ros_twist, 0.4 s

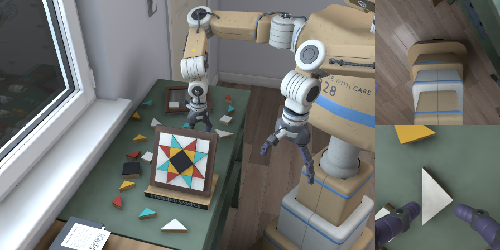R 273 -429 869, 0 0 -100, -100 9 0, 36, tips 0 -27 146, 0 26 147. L 347 -11 1073, 0 0 -100, 0 -100 0, 126, tips 0 75 146, 0 -74 147. Base. Camera 985 342 1730, -52 -61 -60, -75 66 -3

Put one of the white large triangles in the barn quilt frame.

right_twist: {linear: {x: 0.000, y: -0.002, z: -0.045}, angular: {x: 0.00, y: 0.00, z: 0.00}}
right_gripper: {position: 0.036}
right_thumb: {thumb_x: 0.000, thumb_y: 0.000, thumb_z: 0.000}
right_index: {index_x: 0.000, index_y: 0.000, index_z: 0.000}
left_twist: {linear: {x: 0.000, y: 0.000, z: 0.000}, angular: {x: 0.00, y: 0.00, z: 0.00}}
left_gripper: {position: 0.126}
left_thumb: {thumb_x: 0.000, thumb_y: 0.000, thumb_z: 0.000}
left_index: {index_x: 0.000, index_y: 0.000, index_z: 0.000}
cmd_vel: {linear: {x: 0.000, y: 0.000}, angular: {z: 0.000}}
